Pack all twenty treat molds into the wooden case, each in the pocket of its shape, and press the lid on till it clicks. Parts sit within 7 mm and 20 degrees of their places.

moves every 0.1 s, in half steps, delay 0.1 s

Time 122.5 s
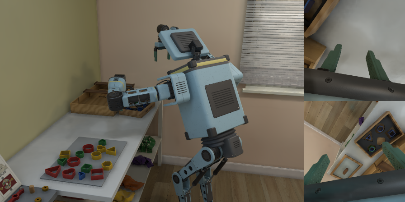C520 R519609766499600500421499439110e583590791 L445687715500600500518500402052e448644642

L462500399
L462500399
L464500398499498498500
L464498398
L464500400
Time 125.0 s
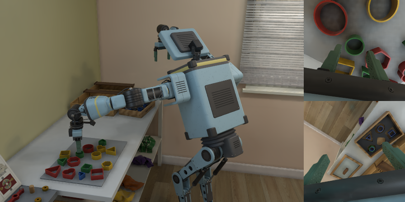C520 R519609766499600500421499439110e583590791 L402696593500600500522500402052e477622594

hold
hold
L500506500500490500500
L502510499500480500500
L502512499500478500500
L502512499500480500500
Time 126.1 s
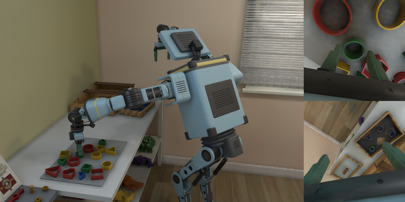C520 R519609766499600500421499439110e583590791 L402701593500600500538500407052e476623594

L500504500
hold
hold
L500500500500500500488
hold
hold
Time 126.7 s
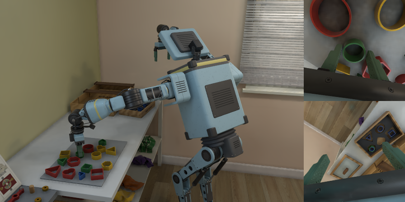C520 R519609766499600500421499439110e583590791 L402703593500600500538500407045e475623595

hold
L500492500
L500478500500500500494
L501460504
L505444509
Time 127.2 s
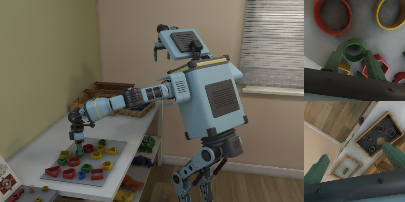C520 R519609766499600500421500439110e583590791 L402700593500600500538500407045e476623594

L515442531
L529452560500504500500e526482483
L538470582
L544484593502504499500
L548494598501504497500
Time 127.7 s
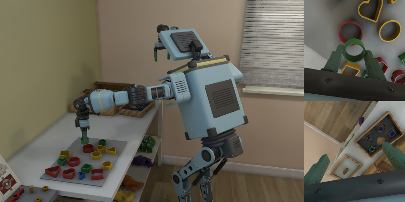C520 R519609766499600500421500439110e583591791 L409687607499600499536500407044e482618591

L547498596501504497500
L546502599502504499500
L546502599502504499500e491504505
L546500599502504499500e485510507
L546500599502504499500e477512514
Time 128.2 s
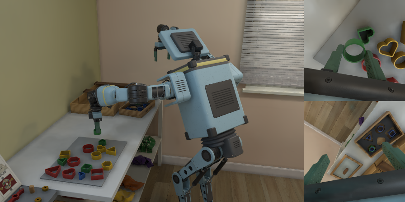C520 R519609766499600500421500439110e583590791 L421687634500600500532500405044e483615591

L548500598500504500500
L547502596499504498500
L548500598501506497500
L545500597
L545500597500504500500
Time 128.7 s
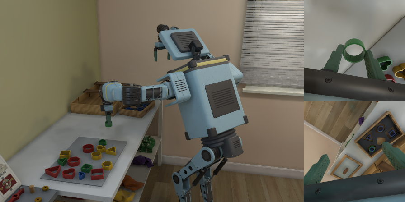C520 R519609766499600500421500439110e583590791 L434687662500600500528500404044e475619596

L547500596500504500500
L548500598502504499500
L546500599500504500500
L545502597500504500500
L547502596502504499500
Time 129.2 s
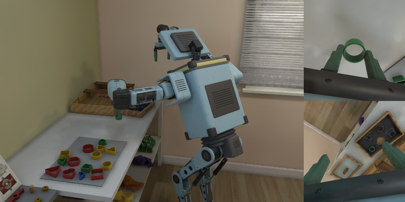C520 R519609766499600500421500439110e583590791 L446687689500600500524500403044e460630611

L547500596502504499500e458546594
L548500598500506500500e462540606
L546498599e469540609
L548500598500504500500e479538613
L547500596500504500500
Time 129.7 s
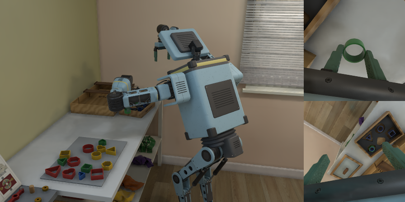C520 R519609766499600500421500439110e583590791 L459687716500600500521500402044e448643638

L546500599502504499500
L545504597502504499500
L547504596501504502500
L546508592501506502500e515502601
L540512582e515488583
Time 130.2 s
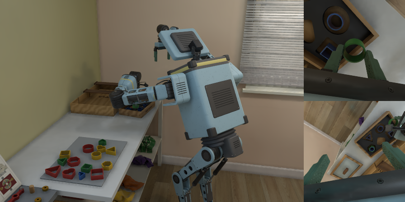C520 R519609766499600500421500439110e583590791 L472688743500600500516500401044e448650669

L529516562502504499500e514492561
L517520539
L508516518
L504508507
hold
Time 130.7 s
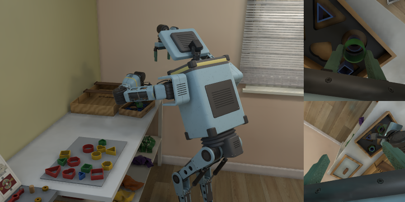C520 R519609766499600500421500439110e583590791 L477692755500600500514500401044e451650684

hold
hold
L499506498
L501514497
L502516499
L500514500
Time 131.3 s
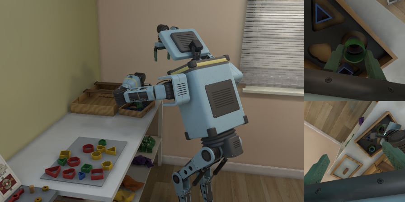C520 R519609766499600500421499439110e583590791 L477694755500600500514500401044e451651684

L500512500
L500512500
L500514500
L500520500
L498522501
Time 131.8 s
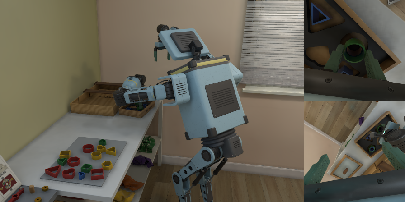C520 R519609766499600500421499439110e583590791 L477698755500600500514500401044e452652683

L500522500
L501514502
hold
hold
hold
L500502500500500500510
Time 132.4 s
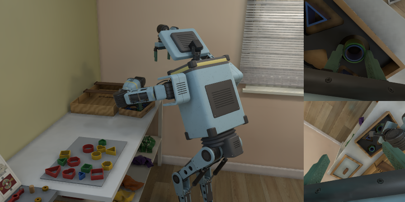C520 R519609766499600500421499439110e583590791 L477701755500600500514500401044e452654683

L500502500500500500507
hold
hold
L500490500
L500476500
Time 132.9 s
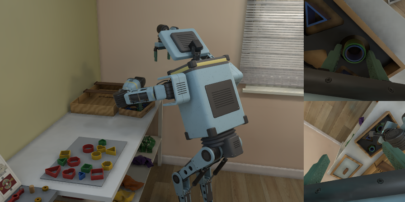C520 R519609766499600500421499439110e583590791 L477701755500600500514500401051e452654683

L499460496
L496448487500502500500
L488448464500504500500e484470470
L477460432500506500500
L471476408500506500500
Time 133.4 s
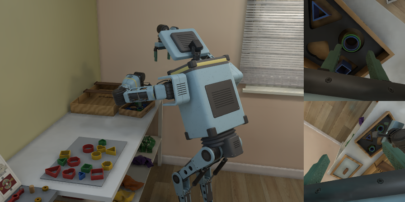C520 R519609766499600500421499439110e583590791 L476690751500600500512500401051e450649680

L468488399500506500500
L468496397498506501500
L467500395497506499500
L468500397499506498500
L467500395500506500500
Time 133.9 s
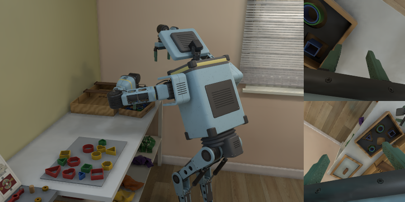C520 R519609766499600500421499439110e583590791 L468687724500600500507500400051e447645651

L467500395500506500500
L468500397498506501500
L468500397498508501500
L468500397500508500500
L468498397499506498500
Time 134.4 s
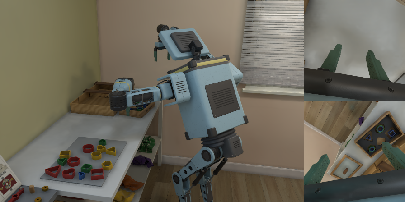C520 R519609766499600500421499439110e583590791 L459687695499600500500500400051e455634618

L467500395499506498500e572450413
L467500395500506500500e578458419
L467500395500506500500
L467500395498506501500
L465500396498506501500
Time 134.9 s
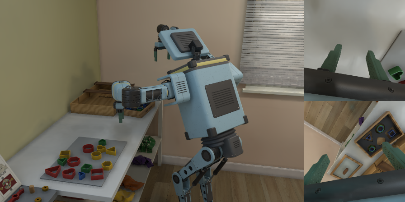C520 R519609766499600500421499439110e583590791 L451687666500600501494501400051e476621594

L467498395500508500500e571474459
L468500397500508500500e564484466
L467500395498506501500e555486475
L467500395498506501500e548490480
L467500395500506500500e544496481
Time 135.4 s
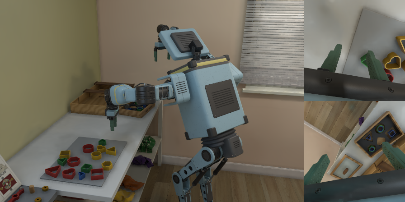C520 R519609766499600500421499439110e583591791 L442687637500600500488500401051e494614584

L467500395500508500500e533498487
L468500397498508501500e524502490
L467500395498506501500e518506492
L468500397498506501500
L467498395498508501500
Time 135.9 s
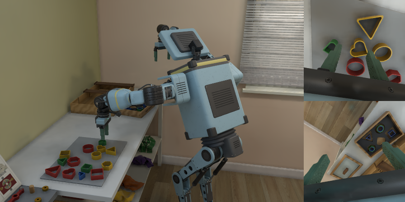C520 R519609766499600500421499439110e583590791 L434687608500600500482500402051e503614581

L468500397500508500500
L466502398500506500500
L468504397498506501500
L468508397498506501500
L469518403498508501500
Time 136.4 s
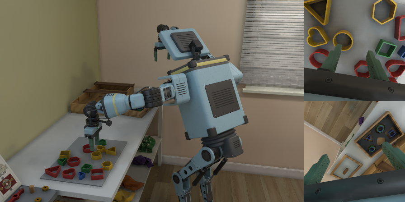C520 R519609766499600500421499439110e583590791 L425687579500600501475501403051e500617581

L472530417498508501500
L478534442498506501500
L487534468498504501500
L494524487
hold
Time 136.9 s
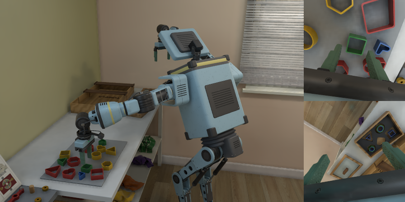C520 R519609766499600500421499439110e583590791 L419695560500600500470501405051e491625584

L500502500
hold
hold
L500510500
L500520500
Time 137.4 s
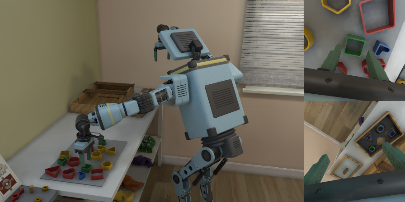C520 R519609766499600500421499439110e583590791 L419697559500600500470500405051e490625585

L498526501
L497526499
L500520500
L500514500
hold
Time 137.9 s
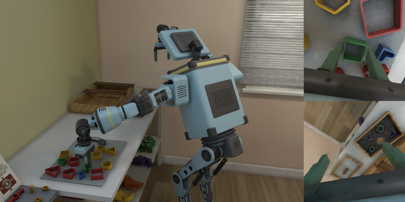C520 R519609766499600500421499439110e583590791 L419703560500600500470500405051e489628585

L500502500
hold
hold
L500500500500502500486
hold
L500500500500500500500
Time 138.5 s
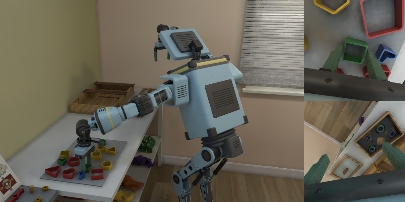C520 R519609766499600500421499439110e583590791 L419703560500600500469500405043e489629585

hold
L500498500
L500484500500500500495
L500468500
L503450508
L505438521
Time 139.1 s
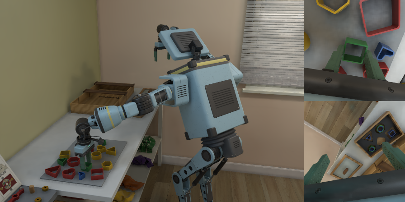C520 R519609766499600500421500439110e583590791 L419700559500600500469500405042e489627585

L511444551e532472487
L517460581
L518478599502502499500
L522490609
L523498613
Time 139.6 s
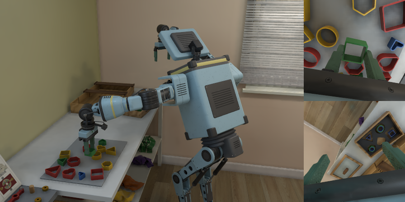C520 R519609766499600500421500439110e583590791 L422687576500600499469499405042e498619582

L522502611
L522502611502502499500
L522502611
L522502609e485502505
L520502609
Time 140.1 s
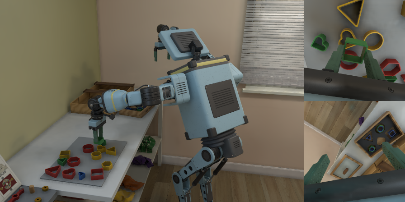C520 R519609766499600500421500439110e583590791 L428687606500600500467500405042e499615582

L520502611502502499500
L522500611
L522500609
L522500611e449518525
L524500610500502500500
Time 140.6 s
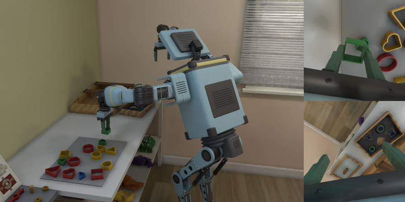C520 R519609766499600500421500439110e583590791 L433687636500600500467500406042e489615587

L522500609
L522502609
L522502609
L522500609502502499500
L522500611
